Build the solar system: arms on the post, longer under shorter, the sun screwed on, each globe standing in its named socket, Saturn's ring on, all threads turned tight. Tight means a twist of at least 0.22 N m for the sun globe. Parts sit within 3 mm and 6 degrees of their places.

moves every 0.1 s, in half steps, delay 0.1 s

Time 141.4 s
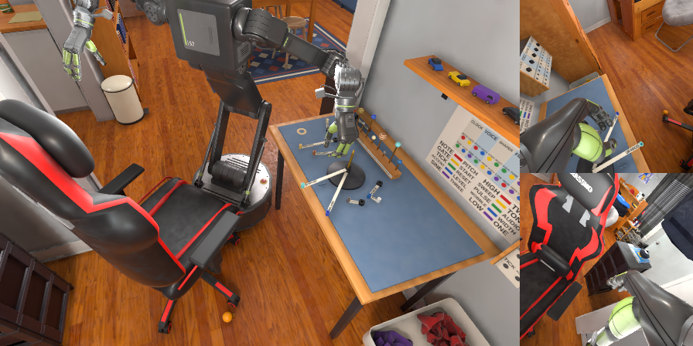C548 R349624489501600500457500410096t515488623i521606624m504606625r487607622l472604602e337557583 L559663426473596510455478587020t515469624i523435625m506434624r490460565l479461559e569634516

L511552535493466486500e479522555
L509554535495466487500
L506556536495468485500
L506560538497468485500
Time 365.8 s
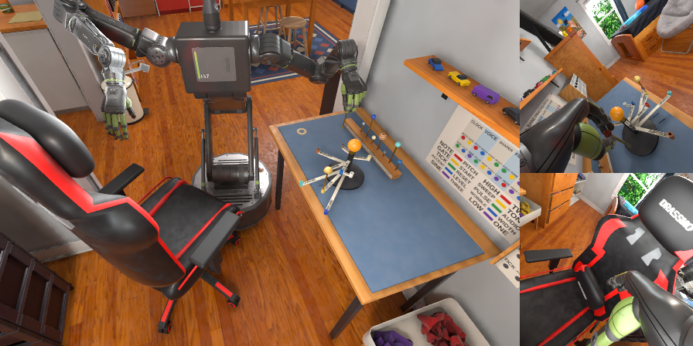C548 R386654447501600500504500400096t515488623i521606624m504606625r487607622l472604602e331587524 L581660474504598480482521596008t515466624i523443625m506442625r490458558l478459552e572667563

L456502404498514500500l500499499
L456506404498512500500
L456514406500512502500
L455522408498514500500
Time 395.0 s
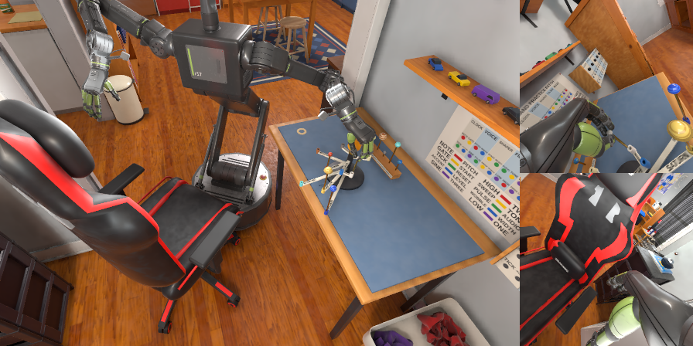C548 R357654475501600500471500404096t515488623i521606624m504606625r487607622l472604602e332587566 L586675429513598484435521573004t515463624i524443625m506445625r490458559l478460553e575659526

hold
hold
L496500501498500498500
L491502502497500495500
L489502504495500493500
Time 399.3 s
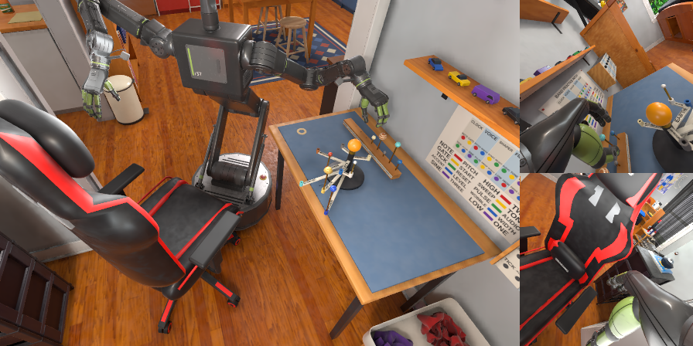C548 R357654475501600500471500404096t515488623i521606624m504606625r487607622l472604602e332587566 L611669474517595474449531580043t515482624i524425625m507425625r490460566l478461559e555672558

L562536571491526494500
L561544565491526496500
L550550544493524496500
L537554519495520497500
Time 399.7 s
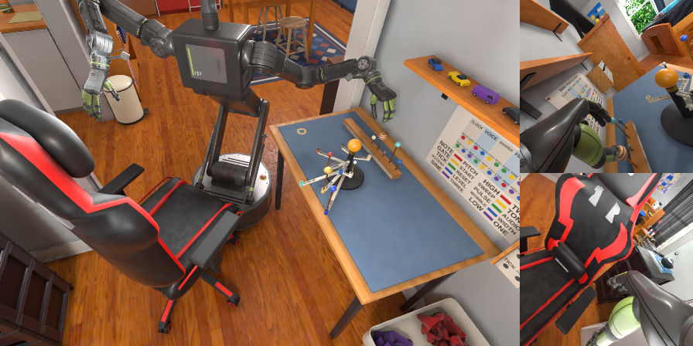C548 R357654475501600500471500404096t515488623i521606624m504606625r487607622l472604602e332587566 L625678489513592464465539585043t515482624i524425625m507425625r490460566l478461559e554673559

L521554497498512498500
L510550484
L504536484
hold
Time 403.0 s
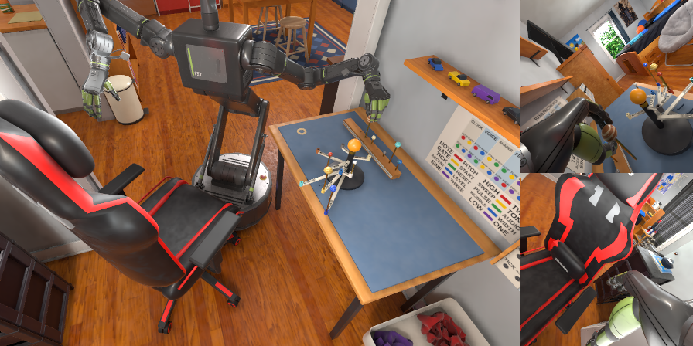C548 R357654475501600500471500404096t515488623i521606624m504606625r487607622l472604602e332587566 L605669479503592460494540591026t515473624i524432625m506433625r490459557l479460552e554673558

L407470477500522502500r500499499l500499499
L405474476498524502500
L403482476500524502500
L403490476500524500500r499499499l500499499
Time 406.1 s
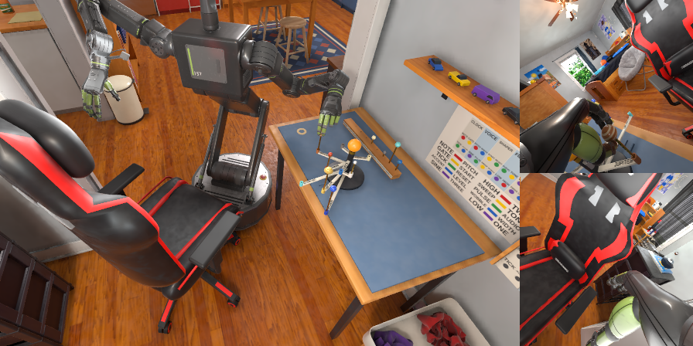C548 R357654475501600500471500404096t515488623i521606624m504606625r487607622l472604602e332587566 L561680470487590460529543586026t515473624i524432625m506433625r489458556l478458550e539685560

L498506500
L500500498
L500498498
hold
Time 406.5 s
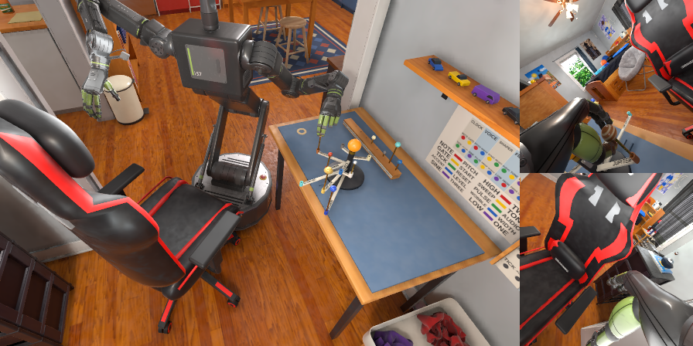C548 R357654475501600500471500404096t515488623i521606624m504606625r487607622l472604602e332587566 L561681471487590459528543586026t515473624i524432625m506433625r489458556l478458550e539685560

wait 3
Lm500505499r500499500
L500500498t500496499i500502499m500502499
Lt500501500i500499500m500499500r500501500
Lt500503500i500498500m500498500r500501500
Lt500504500i500496500m500496500
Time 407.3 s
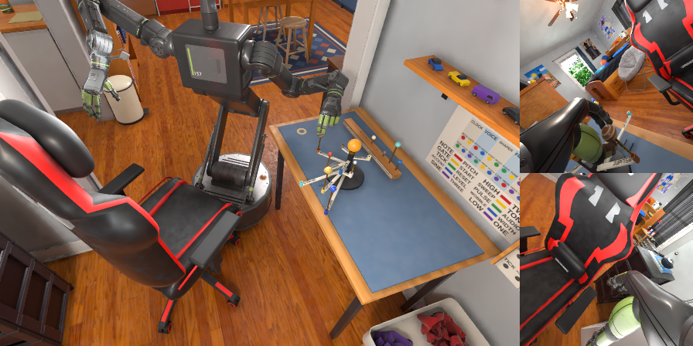C548 R357654475501600500471500404096t515488623i521606624m504606625r487607622l472604602e332587566 L561681471487590460528543586029t515475624i524431625m506432625r490458556l478458550e539685560

Lt500506500i500494500m500494500r500501502l501501502
Li500496500r500501503l501502505
Lr500501507l500501504
Lr500501506l501502504
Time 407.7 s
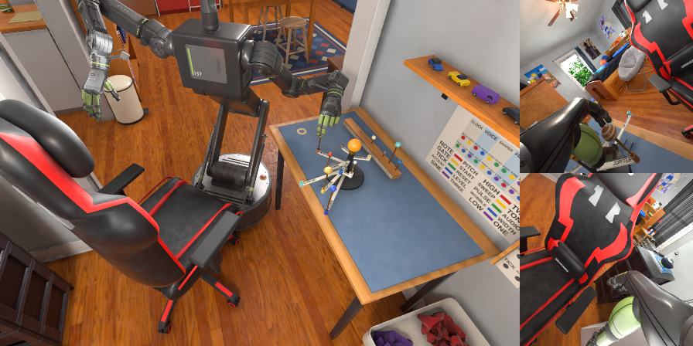C548 R357654475501600500471500404096t515488623i521606624m504606625r487607622l472604602e332587566 L561681471487590460528543586040t515480624i524426625m506426625r490459560l478460554e539685560

L501484506l501501504
L504458517t500499500i500501500m500501500r500500504l501501504
L513446525500498500500t500495500i500505500m500505500l500500503
L522448528502494498500
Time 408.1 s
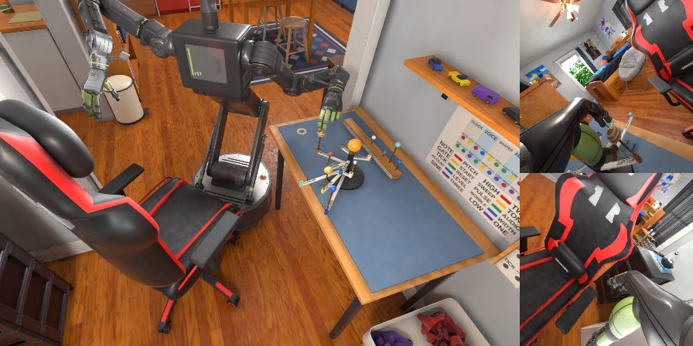C548 R357654475501600500471500404096t515488623i521606624m504606625r487607622l472604602e332587566 L563674474487590459528543586038t515479624i524427625m506427625r490460565l479461559e541682562

L542460532504486499500i500505500m500505500
L563474539508480500500t500500501i500501500m500501500
L579490540508478500500t500496499i500502499m500502499r500500499l500500499
L586502538509476498500t500501500i500499500m500501500r501500500l501500500
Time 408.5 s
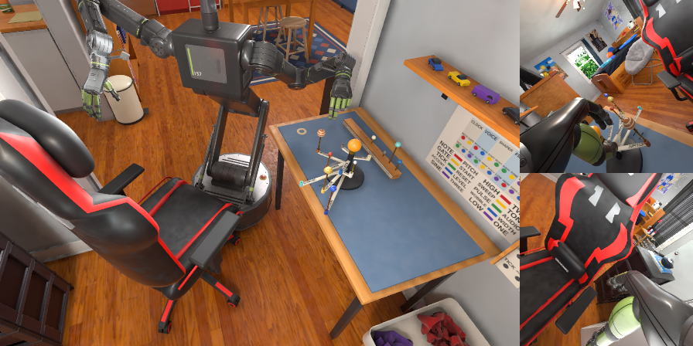C548 R357654475501600500471500404096t515488623i521606624m504606625r487607622l472604602e332587566 L576668483493592462516538591030t515476624i524431625m506431625r490460566l478461559e545676565

L591514535509476498500t500496499i500502500m500503500r500500499e514494493
L591522533511476498500t500494499i500504500m500504499r500500497l501499498e515506481
L589528530510476500500t501491498i499505499m500505498l501500497
L588532528508476500500t500502501i500499501m500498501r500500501l500500501
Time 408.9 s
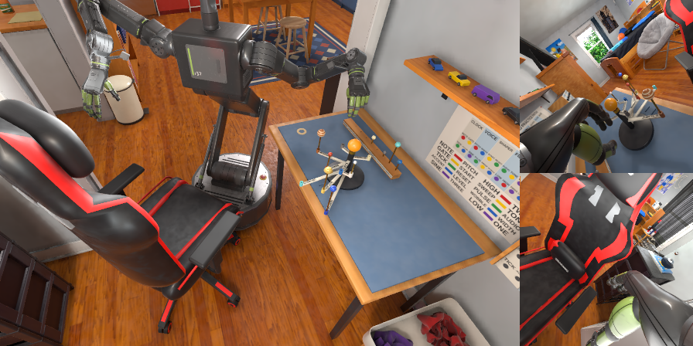C548 R357654475501600500471500404096t515488623i521606624m504606625r487607622l472604602e332587566 L597673490499595468499532595020t515470623i524435625m506436624r490460563l479460557e548675563

L585538525508478500500m500496501r500500502l500500502
L585544523510478500500l500500502
L582552520510476500500r500500501l500500501
L577558515508476500500
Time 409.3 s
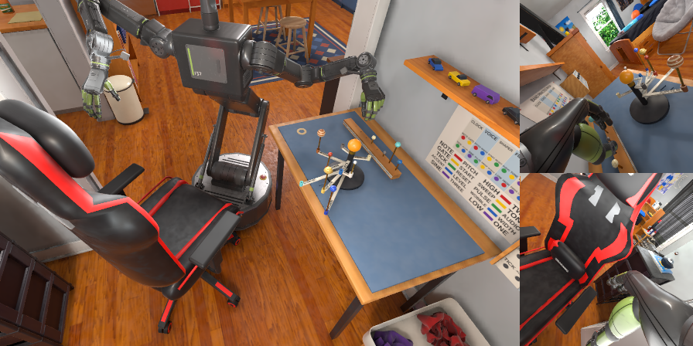C548 R357654475501600500471500404096t515488623i521606624m504606625r487607622l472604602e332587566 L616682496503597475483526595028t515474624i524432626m506432625r490460565l479461559e552672561

L562566508508480500500i500499499
L543568499506484499500
L524564493504490499500
L511556488
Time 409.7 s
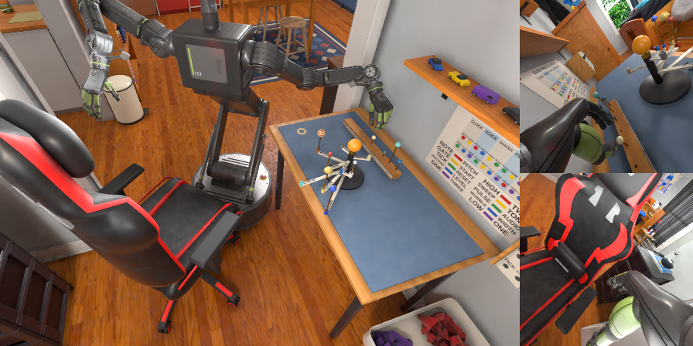C548 R357654475501600500471500404096t515488623i521606624m504606625r487607622l472604602e332587566 L626697497505598479471521593029t515475625i524432625m506432625r490460566l479461560e554675557

L502538490
L499514496500498498500
hold
hold
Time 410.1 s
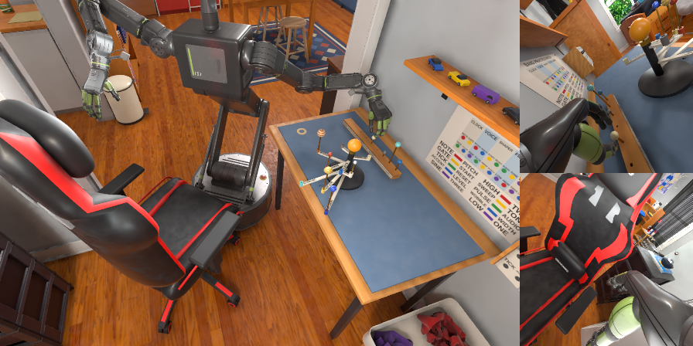C548 R357654475501600500471500404096t515488623i521606624m504606625r487607622l472604602e332587566 L627702496506598480470521593029t515475625i524431625m506432625r490460566l479461560e553677556

L498502498t500498500m500501500
L499520494t500497499
L500536490t500492499i500502500m500503500r500500498l500500498
L502526492t500498500i500499500m500500501r499500500l501500500
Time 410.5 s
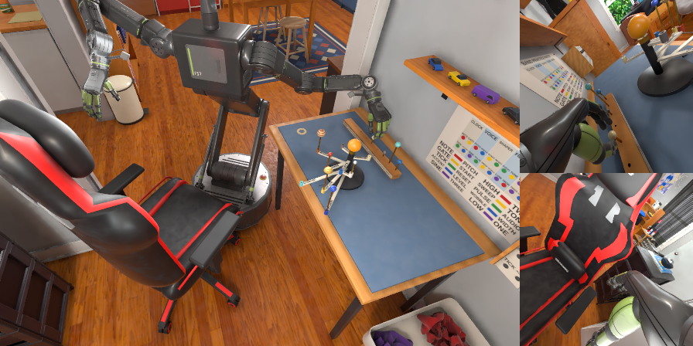C548 R357654475501600500471500404096t515488623i521606624m504606625r487607622l472604602e332587566 L627707495506598480470521593025t515472624i524432625m506433625r490460566l479461559e552678555

Lt500496499i500501500m500502499r500500499l500500499
Lt500503500i500501500m500501500r500500501l500500501
Lt500497500i500504500m500505500
Lt500499501
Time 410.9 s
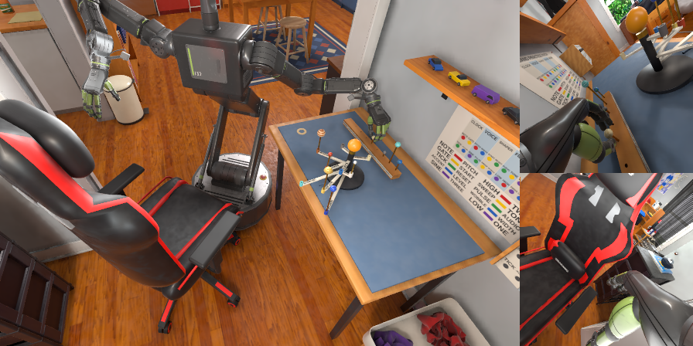C548 R357654475501600500471500404096t515488623i521606624m504606625r487607622l472604602e332587566 L627708495506598480470521593021t515470624i524433625m506435625r490460566l479461559e552679554

Li500504500m500505500
Lt500497500i500504500m500505500
Lt500496500i500504500m500505500
Lt499500500i500504500m500501500
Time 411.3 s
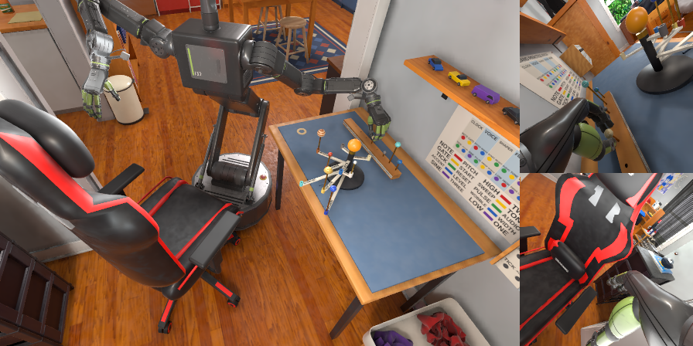C548 R357654475501600500471500404096t515488623i521606624m504606625r487607622l472604602e332587566 L627708495506598480470521593014t515468625i524438625m506440626r490460566l479461559e552679554

Lt500501500i500504500m500500499
Li500504500
Li500504500
Lt500497499i499500500m500501500
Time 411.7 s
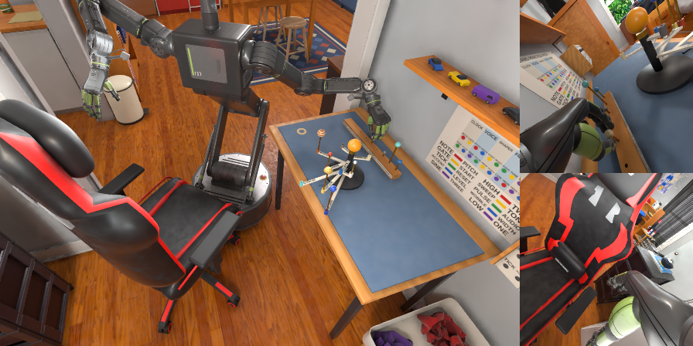C548 R357654475501600500471500404096t515488623i521606624m504606625r487607622l472604602e332587566 L627708495506598480470521593014t515469625i524442625m506440625r490460566l479461559e552679554

Lt501492498i499501499m500503499r500500499l500500499
Lt500493498m500502499r500500497l501500497
L498494498m500502499
L498470498i500503499m500503499r500500497
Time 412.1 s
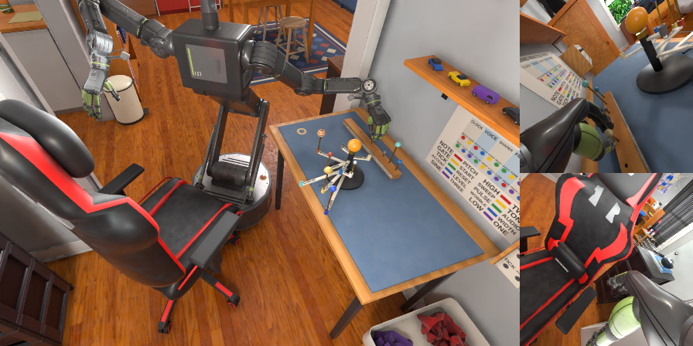C548 R357654475501600500471500404096t515488623i521606624m504606625r487607622l472604602e332587566 L627708495506598480470521593012t515467624i523441625m506440625r490460563l479461557e552678554

L498444498t500494499r500500497l500500498
L494428490500498500500l500500498
L489420477500496500500r500500497l500499498
L481420459500496500500
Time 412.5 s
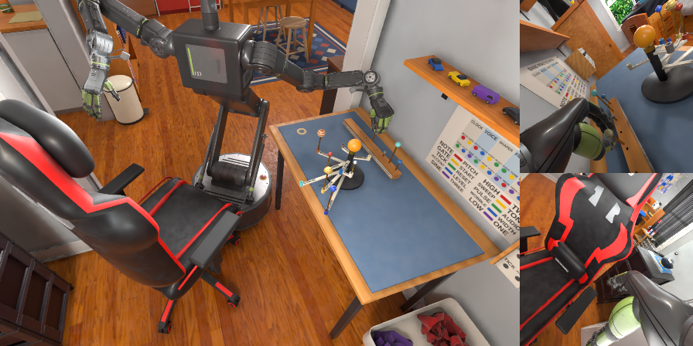C548 R357654475501600500471500404096t515488623i521606624m504606625r487607622l472604602e332587566 L626693492507598480469521593012t515467624i524441625m506440625r490460560l479461555e555674556

L475424445500494500500
L472428434500492500500r500499499l500499499
L469434427500492500500
L468442425500492500500
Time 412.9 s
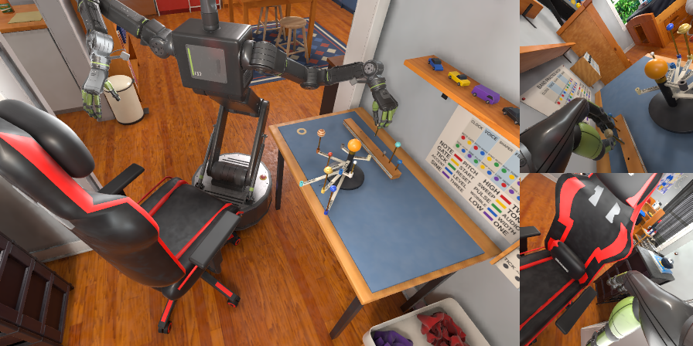C548 R357654475501600500471500404096t515488623i521606624m504606625r487607622l472604602e332587566 L620678479508598480464521591012t515467624i524441625m506440625r490459559l478459553e560670554

L466446423500492500500r500499499l500500499
L465452418500490500500
L464458414500490500500
L464470416498490502500
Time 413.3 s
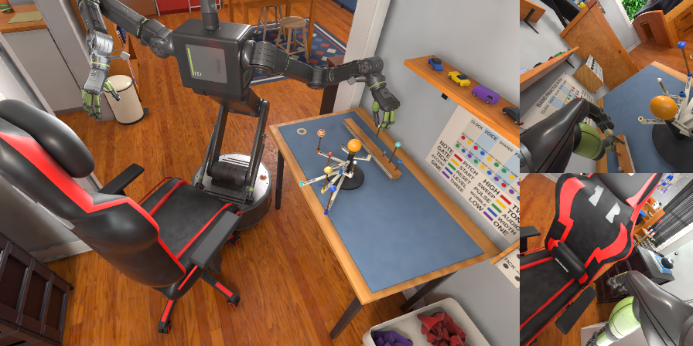C548 R357654475501600500471500404096t515488623i521606624m504606625r487607622l472604602e332587566 L613668461509598481458521588012t515467624i524441625m506440625r490458558l478459553e567665546

L466486423498492500500
L473506439500494500500
L483524459500494500500
L490538479m500504498
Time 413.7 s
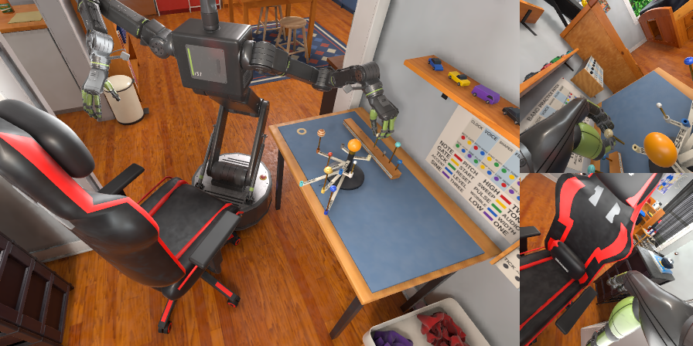C548 R357654475501600500471500404096t515488623i521606624m504606625r487607622l472604602e332587566 L607669448510598482453521586012t515467624i524441625m506440625r490458558l478459553e570664539

L495542493
L497528497
Lt501494498
hold
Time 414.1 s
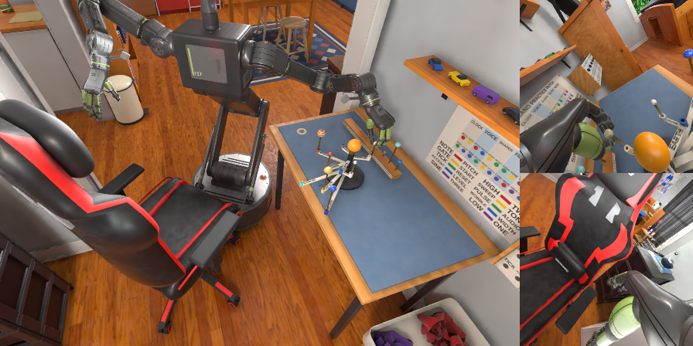C548 R357654475501600500471500404096t515488623i521606624m504606625r487607622l472604602e332587566 L607675447510598481452521585012t515467624i524441625m507440625r490458558l478459553e568667540

hold
L498498502500498500500
L493500505
L490500506500500498500
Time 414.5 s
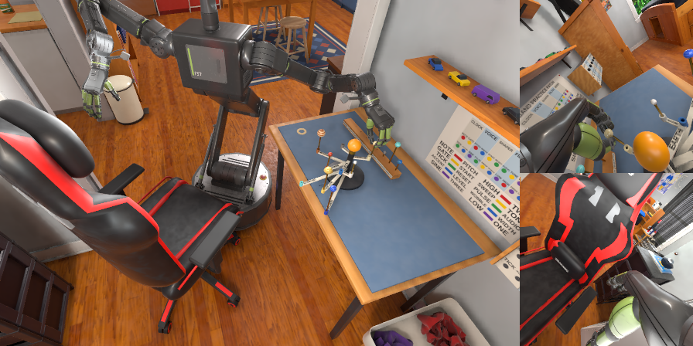C548 R357654475501600500471500404096t515488623i521606624m504606625r487607622l472604602e332587566 L606675448510598481452521585012t515467624i524441625m507440625r490458558l478459553e568667541

L490500506
L492502506
L495504503
L500504498
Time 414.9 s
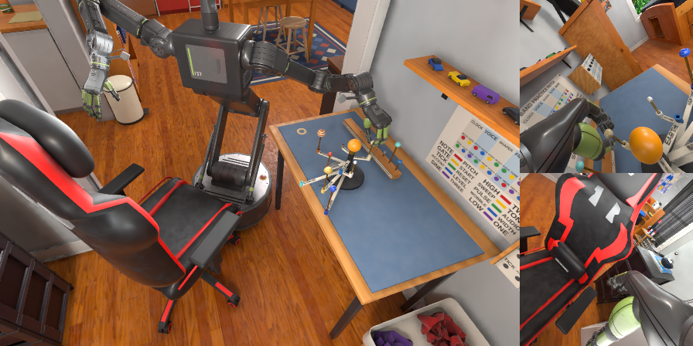C548 R357654475501600500471500404096t515488623i521606624m504606625r487607622l472604602e332587566 L605676449511598481452522585012t515467624i524441625m507440625r490458558l478459553e567668542

L503504497
L501504496
L498506498
L498506498
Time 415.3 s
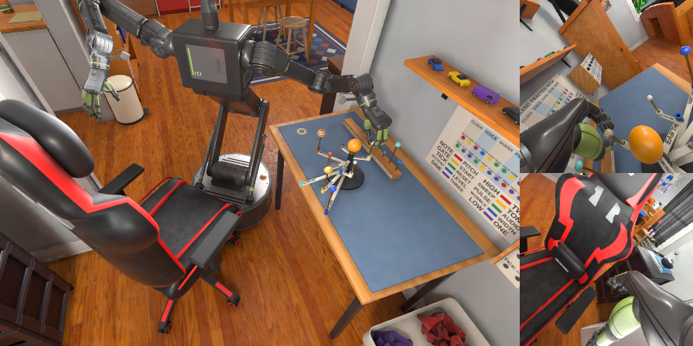C548 R357654475501600500471500404096t515488623i521606624m504606625r487607622l472604602e332587566 L605677449511598481452522585012t515467624i524441625m507440625r490458558l478459553e567668542

L498506498
L498498500
hold
hold
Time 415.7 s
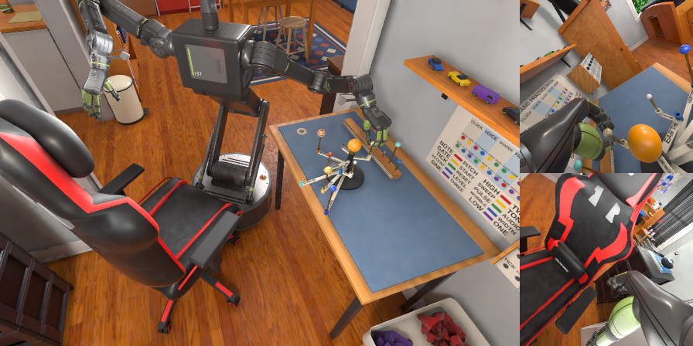C548 R357654475501600500471500404096t515488623i521606624m504606625r487607622l472604602e332587566 L605678449511598481452522585007t516464623i524443625m507442624r490458558l478459553e566669542

L498498498t500496499m500501500
hold
hold
L498492498t499501501i500500501m500499501
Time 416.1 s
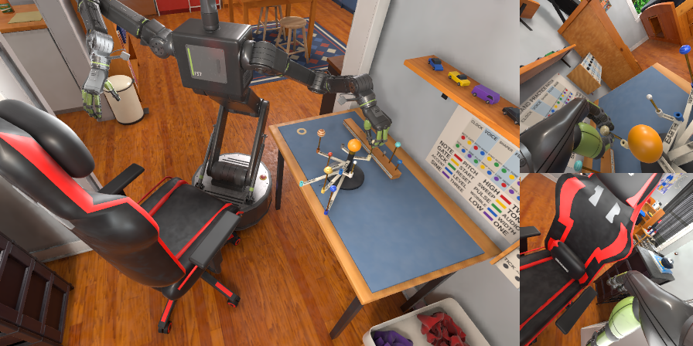C548 R357654475501600500471500404096t515488623i521606624m504606625r487607622l472604602e332587566 L605678449511598481452522585003t516461623i523444624m507443624r490458558l478459553e566669542

L499486496498500498500r500500501l501500501
L498488498
Lt500499500i500501500m500501500r500500502l501500502
Lt500498501i500504500m500504501r500501507l500502506
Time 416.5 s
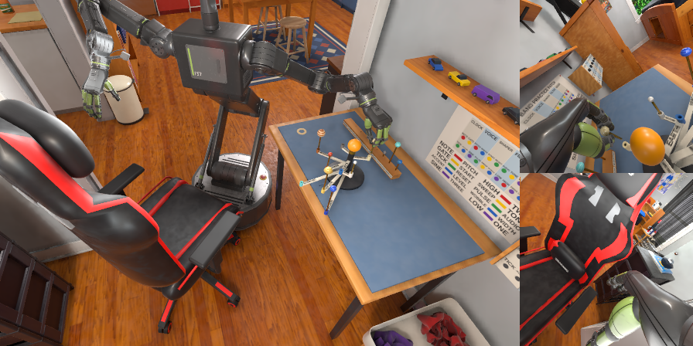C548 R357654475501600500471500404096t515488623i521606624m504606625r487607622l472604602e332587566 L605676449512597481452523585005t515462624i523443625m507442625r490458559l479459554e567668542

Li500505500
L500500498t500497501i500505500m500505500
L502506502t500495500i500504500m500505500
L501512504t500496498i499501499m500502499
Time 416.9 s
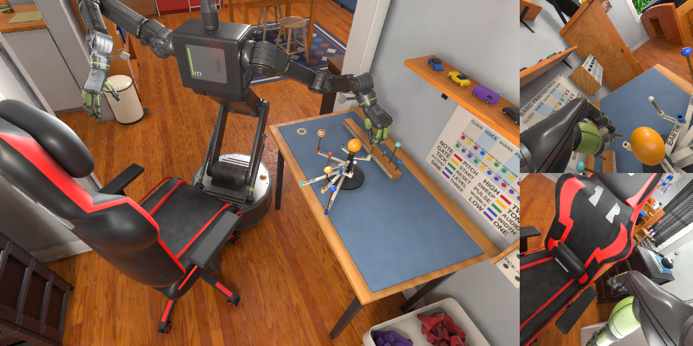C548 R357654475501600500471500404096t515488623i521606624m504606625r487607622l472604602e332587566 L606676449512597481452523585000t515461625i524448626m507447626r490459566l479461559e567669542

L501516504t501491496i499503498m499503497r500500497l501499498
L500516502t501490496i499504498m499504497
L498510500i499505499m499505498l501499497
Li499505499r500500497l501500498
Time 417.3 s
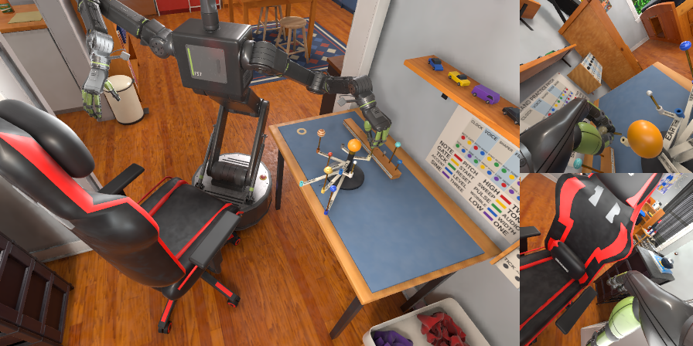C548 R357654475501600500471500404096t515488623i521606624m504606625r487607622l472604602e332587566 L606680450512597481452523585000t515457623i524449625m506448625r490459563l479460557e565670544

Ll500500498
Lr499500497l500500498
Lr499500497l500500498
hold
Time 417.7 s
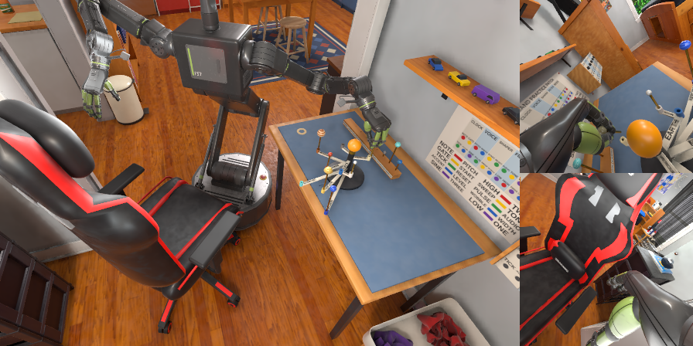C548 R357654475501600500471500404096t515488623i521606624m504606625r487607622l472604602e332587566 L606680450512597481452523585000t515457623i524450625m506449625r490459560l479460554e565670544

L498496498508500500500r500499497l500499498
L497494495521498497500
L495496493528498494500
L496498491530500494500r500499499l500499498e527476461
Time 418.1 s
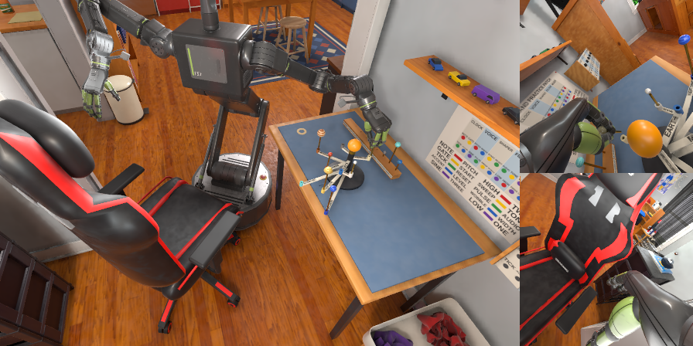C548 R357654475501600500471500404096t515488623i521606624m504606625r487607622l472604602e332587566 L606679450514599493452513587000t515457623i524450625m506448625r490459557l478459552e569665540

L496500491532500495500e525480454
L496500491534500493500
L495500493526500496500i499504498r500499499
hold
